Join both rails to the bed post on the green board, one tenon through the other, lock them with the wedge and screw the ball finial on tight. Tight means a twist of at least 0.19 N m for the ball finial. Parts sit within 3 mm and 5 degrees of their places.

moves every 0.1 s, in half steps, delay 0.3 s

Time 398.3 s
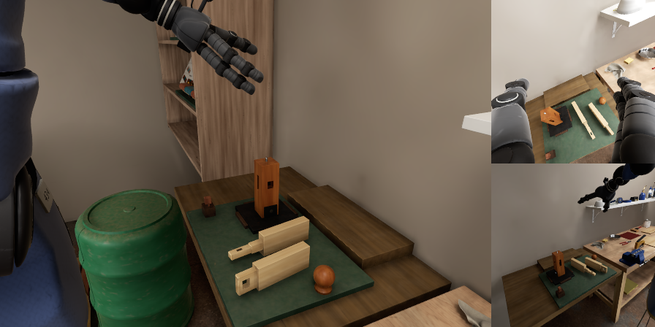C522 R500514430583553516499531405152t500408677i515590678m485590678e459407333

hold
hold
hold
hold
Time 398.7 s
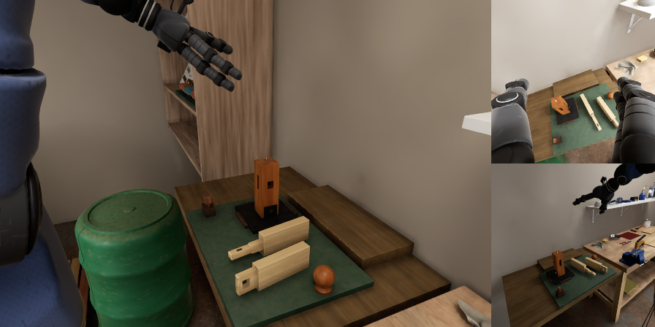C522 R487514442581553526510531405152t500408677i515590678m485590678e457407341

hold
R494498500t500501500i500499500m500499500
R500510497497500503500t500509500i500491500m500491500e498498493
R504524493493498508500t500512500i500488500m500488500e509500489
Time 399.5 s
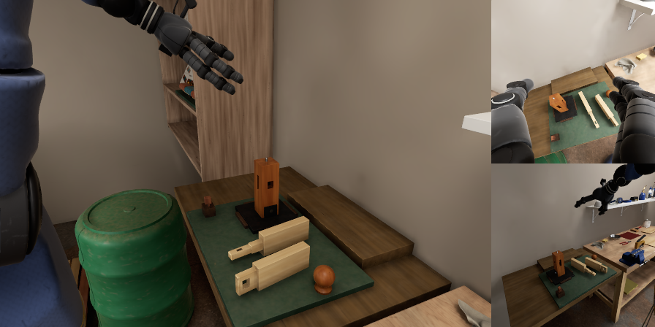C522 R488518440579556525510528405139t500418677i515580679m485580679e456407340

R522590477478488529500t500506500i500489500m500489500e607544492
R521590479477488530500t500507500i500489500m500489500e610550489
R521590479477488530500t500507500i500489500m500489500e610556489
R524590478480488530500t500508500i500489500m500489500e608562487
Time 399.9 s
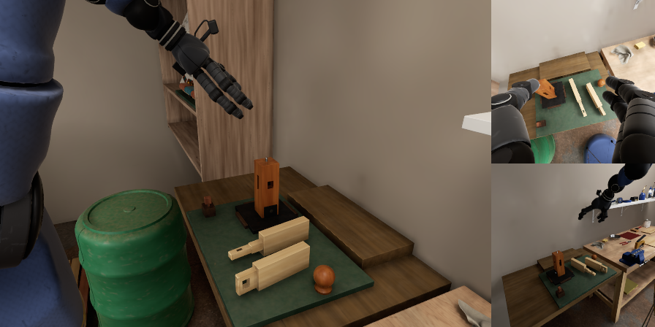C522 R493535436566572520512516402117t500427677i515567678m485567678e473413339

R524590478481488531500t500509500i500489500m500489500e607566486
R524592478481486531500t500509500i500488500m500488500e602570485
R524590478482486530500t500509500i500488500m500488500e598576484
R524590478484486531500t500509500i500495500m500495500e594578486
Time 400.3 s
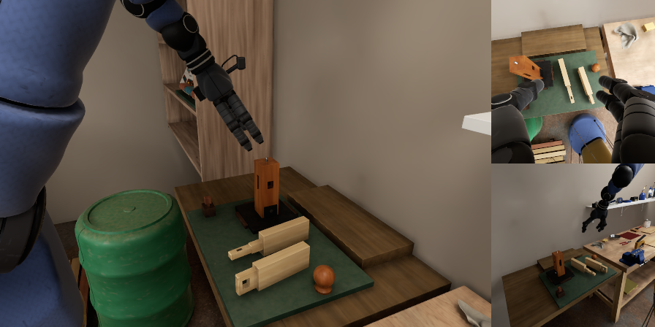C522 R498556432547587512519503402095t500436677i515554678m485554678e495424338

R524592478484484531500t500509500i500495500m500495500e588580486
R525592480484484531500t500511500i500497500m500497500e583582489
R525592480485486532500t500501500i500499500m500499500e577584490
R525590480488486532500t500505499i500493499m500493499e570582489
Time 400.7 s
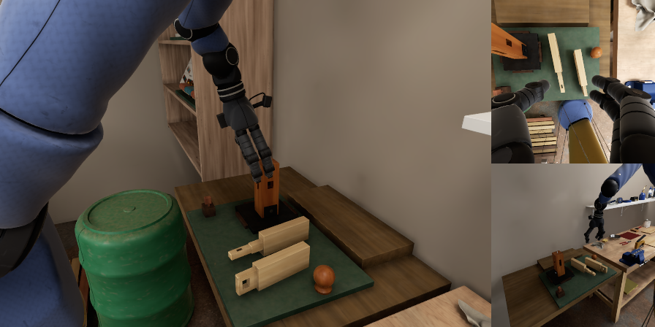C522 R504577426525597504530496405073t500447677i515543678m485543678e515439335

R524592478488484532500i500499500m500499500e566584494
R524592478490484531500t500505500e559584498
R523588483491486529500t500502500i500499500m500499500e552580507
R519584484493490526500t500509499i500493499m500493499e545576509
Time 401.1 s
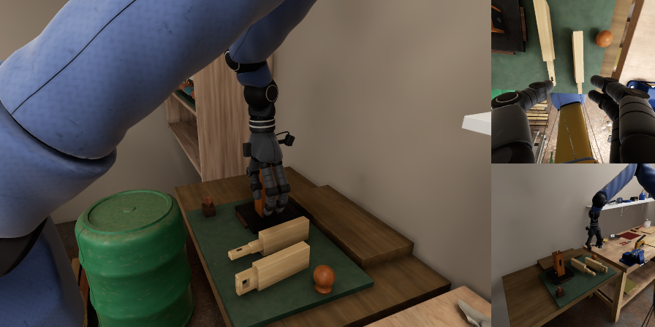C522 R510598422501600495542495409062t500454677i515538678m485538678e531456334

R512570489496494517500t500502500i500501500m500501500e544576504
R507556492498496509500e541576498
R500536497499498504500e531562495
R496522499i500502500m500502500e521544494
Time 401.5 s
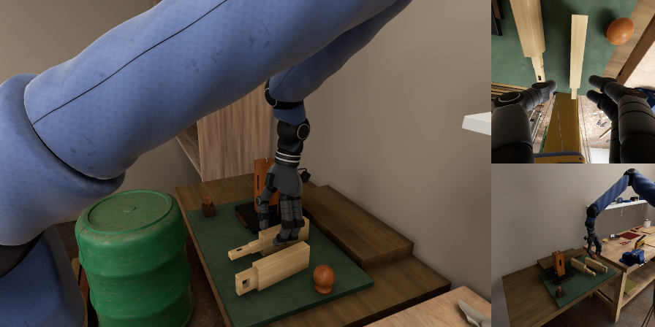C522 R515618418481597487551499414052t500460676i515535678m485535678e542472336

Re511522496
R497500500
hold
hold
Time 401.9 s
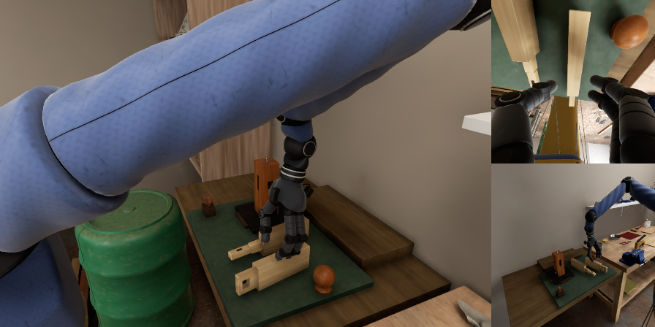C522 R515625417478596486552500415058t500459676i515539678m485539678e548485335

hold
hold
R494496500
R493494502
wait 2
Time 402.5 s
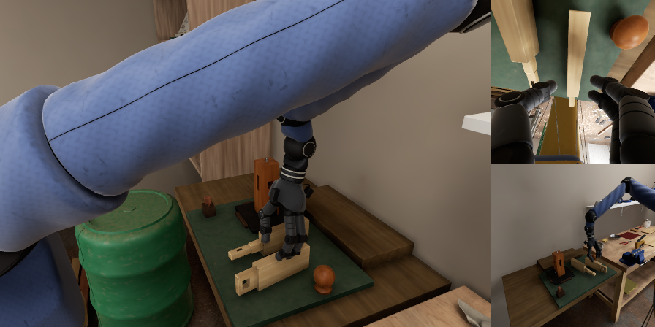C522 R515625417478597486552500415058t500459676i515540678m485540678e549485335

hold
R497500500
R500504500e510518495
R502506501e513528490
R504508501e515534492
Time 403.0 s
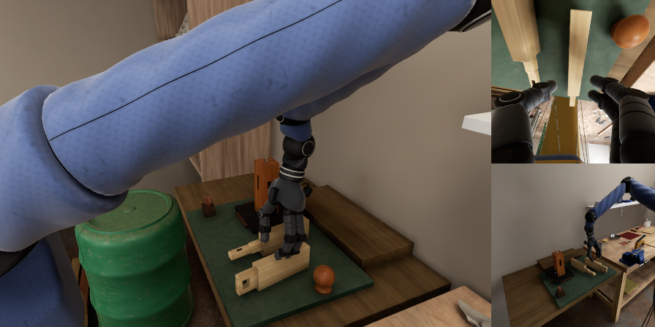C522 R515625417478597486552500415058t500459676i515540678m485540678e549485335

R503508500e514532493
R502506501e512528495
R500508503e514532493
R500508503501502498500e512532492
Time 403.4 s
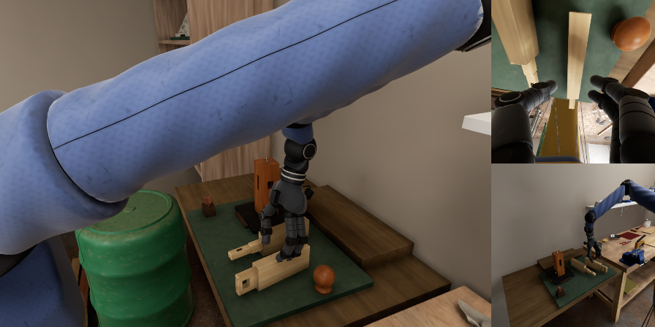C522 R516627417478597486552500415058t500459676i515540678m485540678e551490334

R502508501e511528491
R500508500
R500508500500500500500
R500508500
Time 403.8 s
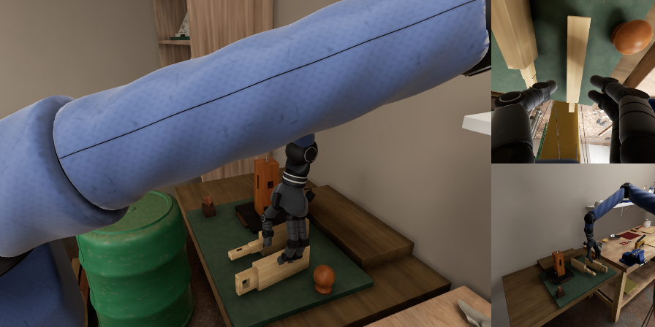C522 R517629417478597487551500414058t500459676i515540678m485540678e553496333

R500508500
R500508500
R499508502
R497508500
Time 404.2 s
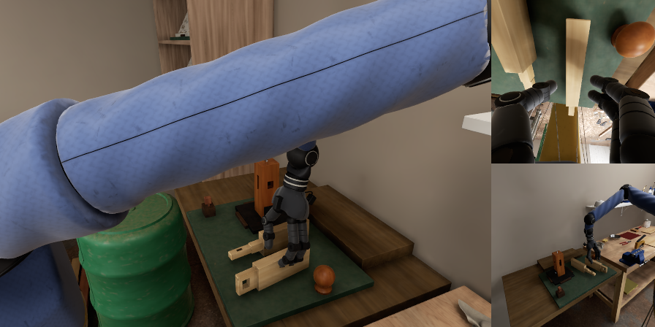C522 R517631418478597487551500414058t500459676i515540678m485540678e554498333

R497508500
R497506500
R497506500t500501500i500499500m500499500
R497508500t500504499i500497499m500497499
